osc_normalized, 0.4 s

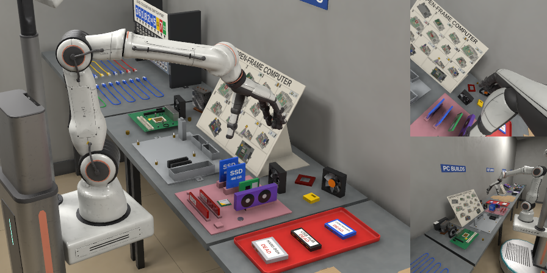R 513 -165 1056, 0 0 -100, 100 0 0, 136, tips 21 -15 175, 30 148 177, 6 149 178, -18 150 173, -40 147 146. Base. Camera -632 -1629 1888, 50 76 -42, 83 -55 0

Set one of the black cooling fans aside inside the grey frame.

[0.002, 0.000, -0.003, 0.000, 0.000, 0.000, -0.85, 0.000, 0.000, 0.000, -0.029, 0.000, 0.000, 0.003, -0.283, -0.072, 0.003, -0.231, -0.022, 0.006, -0.106, 0.034, 0.000, 0.000, 0.000]
